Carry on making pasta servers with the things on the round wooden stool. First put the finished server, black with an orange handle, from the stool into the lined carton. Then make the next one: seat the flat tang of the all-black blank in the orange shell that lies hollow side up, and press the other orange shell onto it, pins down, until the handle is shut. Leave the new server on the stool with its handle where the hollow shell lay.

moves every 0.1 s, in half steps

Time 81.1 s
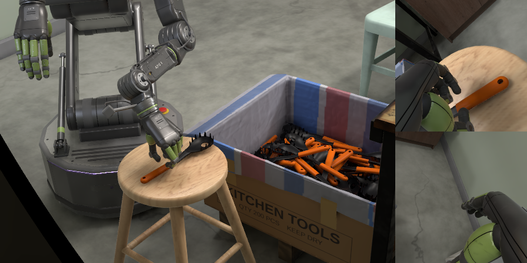C532 R402653582500600500507500400096t515488623i521606624m504606625r487607622l472604602e327597632 L463729577500600500430500572013t517473607i518434608m506456574r490460566l479461560e475680667

L500500503t501498500i501505500
Lt500498500i500505500
L500500500t500497500i500505500
L500500500t500497500i500505500
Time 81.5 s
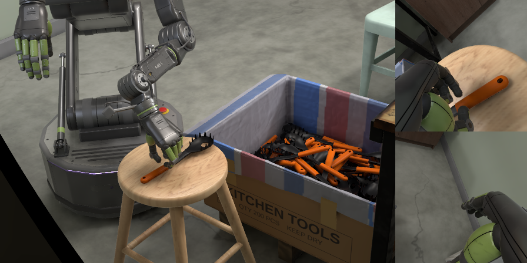C532 R402653582500600500508500400096t515488623i521606624m504606625r487607622l472604602e327597632 L463729577500600500430500572007t518470607i518440608m506456574r490460566l479461560e475680668

L500500500t500496500i501506500
Lt500496500i501506500
L500500500t500496499i501506499
Lt500497499
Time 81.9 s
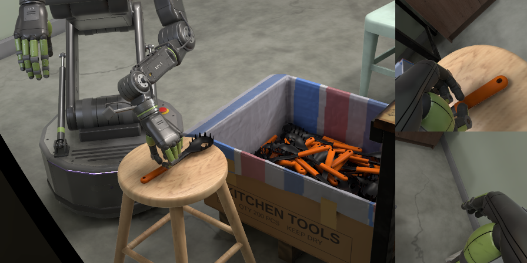C532 R402653582500600500507500400096t515488623i521606624m504606625r487607622l472604602e327597632 L463730577500600500430500572000t518465606i519447608m506456574r490460566l479461560e475680668

L500502503t500497500
L500504503t500497500
L500506503t500496500i500501500
L500506503t500496500
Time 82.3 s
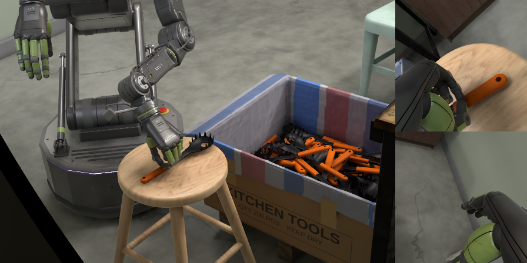C532 R402653582500600500507500400096t515488623i521606624m504606625r487607622l472604602e327597632 L463731577500600500430500572000t518462606i519449607m506456574r490460566l479461560e474680668

L500506503t500495500
L500510503t500500499
L500512503t502491494i502509494m500500498r500499499l500500499
L500516503t503481487i504518487m500500497r500500497l500500497
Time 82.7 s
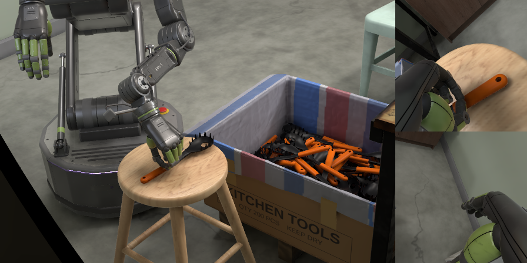C532 R401653582500600500507500400096t515488623i521606624m504606625r487607622l472604602e327597632 L464731577500600499430501572000t518460605i520449606m506456573r490460565l479461559e474680668

L500518506t504475481i505522482m500500497l501500497
L498520507m500500497r500500497
L499524508m500500497r500500497l501499497
L499526508m500500497r500500497
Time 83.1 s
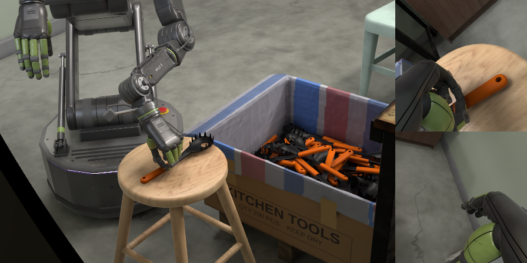C532 R401653583500600500508500400096t515488623i521606624m504606625r487607622l472604602e327597632 L464731577500600498430502572000t518459605i520449606m506456569r490460561l479460555e474680668

L499528508i505522482m500500497r500500497l500500498
Lm500500497r500500497l500500498
Lm500500497l500500498
Lm500500497r500499498l500499498
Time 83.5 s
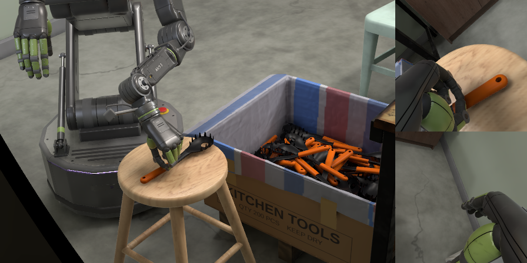C532 R401652583500600500507500400096t515488623i521606624m504606625r487607622l472604602e327597632 L464731577500600497430502572000t518459605i520449606m506456566r491460558l479460553e474680668

Lm500500497
L499524508m500499498r499499499l500499499
L498516507m500499498r499499499l500499499
L498506507
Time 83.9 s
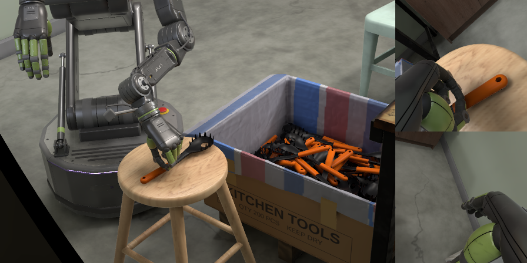C532 R401653582500600500507500400096t515488623i521606624m504606625r487607622l472604602e327597632 L464731577500600498430501572000t518459605i520449606m506455563r490459557l478459551e474680668

L497498505r500499499l500499499
L497492503r500499499
L497488500t505476481i506523481
L493488495t505475480r500499499
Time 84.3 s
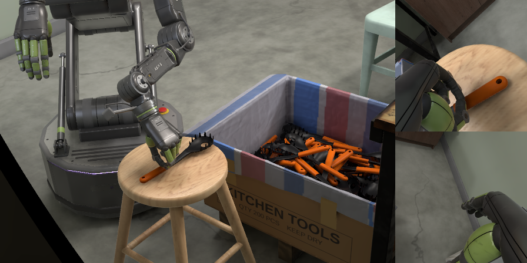C532 R402653582500600500508500400096t515488623i521606624m504606625r487607622l472604602e327597632 L463730577500600500430500572000t518459606i519450607m506455562r490458556l478458551e474680668

L489494491t504476481i505522482
L488498489t503479485i504518486m500500501r500499500l500500501
L491498492t503481487i504517487r500500501
L495502497i504516487m500500502r500500502l501501501
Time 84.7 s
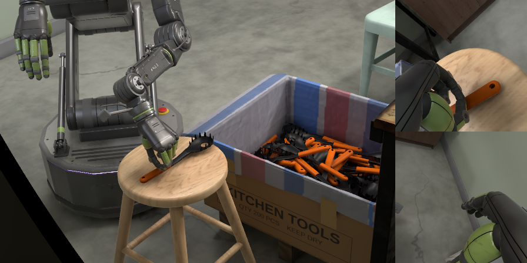C532 R402653582500600500508500400096t515488623i521606624m504606625r487607622l472604602e327597632 L461730575500600500430500572000t517459606i519450607m506455563r490457556l478458551e472679665

L497504500l501501501
L500506500t503482487i504515488m500499498r500499498l500499499
L500508503t502485489i503513490l500499498
L500510503t503482487i504515488
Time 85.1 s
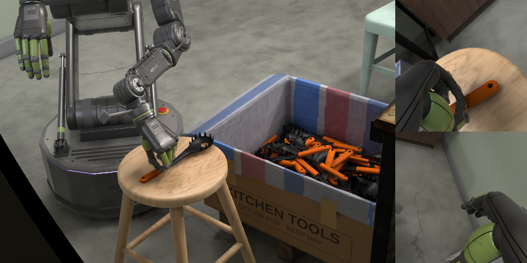C532 R402653582500600500508500400096t515488623i521606624m504606625r487607622l472604602e327597632 L461731575500600499430501572000t517459606i519450607m506454562r490457555l478458550e471679665

L501516504t505475479i506522480
L500520506
L501524507t505474480m500501501l500500501
L501528507r499500500
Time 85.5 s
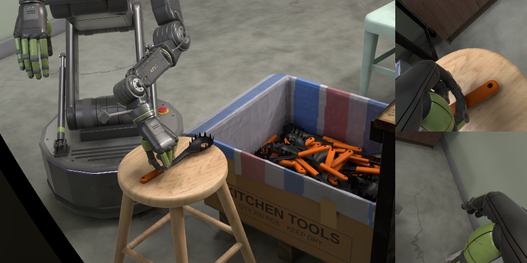C532 R401652583500600500507500400096t515488623i521606624m504606625r487607622l472604602e327597632 L461731574500600498430501572000t517459606i519449607m507455562r490457555l478458550e471679665

L502532509
L501536510
L502538512
L502540512
hold
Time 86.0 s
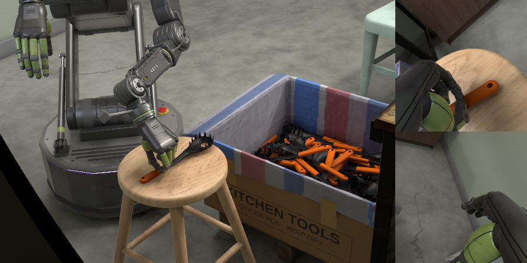C532 R401652583500600500507500400096t515488623i521606624m504606625r487607622l472604602e327597632 L460731574500600497430502572000t517459605i519449606m507455562r489457555l478458551e471679666

L502538512507500499500
hold
hold
L502542512
L502544512
hold
Li506523482
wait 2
L503546513
L502548514
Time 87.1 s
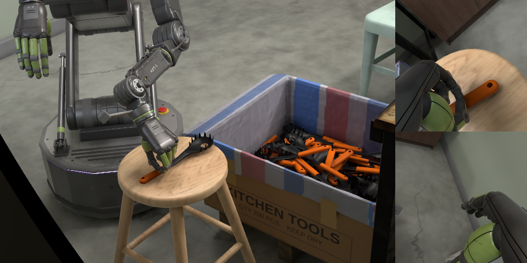C532 R401652583500600500507500400096t515488623i521606624m504606625r487607622l472604602e327597632 L460731574500600497431502572000t517458605i519449606m507455562r489457555l478458551e471679666

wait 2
L503540513t505475481
L502532512
L503522510
L502514509
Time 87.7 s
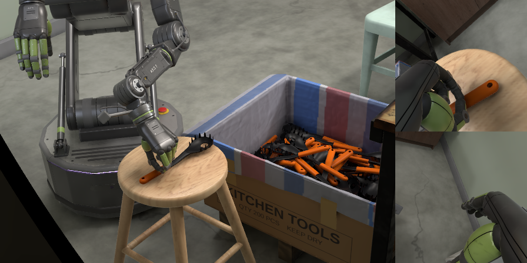C532 R401653583500600500507500400096t515488623i521606624m504606625r487607622l472604602e327597632 L460731574500600498431501572000t517458605i519449607m507455562r489457555l478458551e471679665

L501504507i506523481
L502496506
L503490503
L503488503t505475479i506523480
